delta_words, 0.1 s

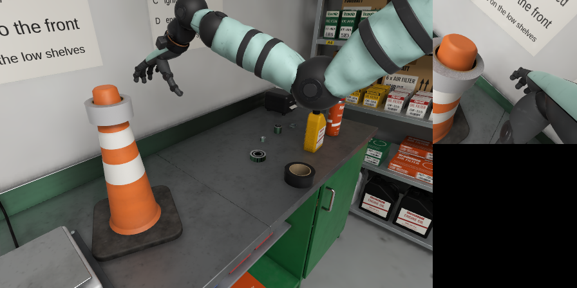R -168 219 727, -6 100 4, -80 -7 60, 96, tips 15 -32 111, 29 131 106, 5 125 113, -18 125 109, -43 119 90. Base. Camera 645, -2 48 88, 100 3 0

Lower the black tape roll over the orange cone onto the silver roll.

R right 38 down 33 away 13 cw 2t500500501i500498502m500500500r500501500l500500500 B500500500
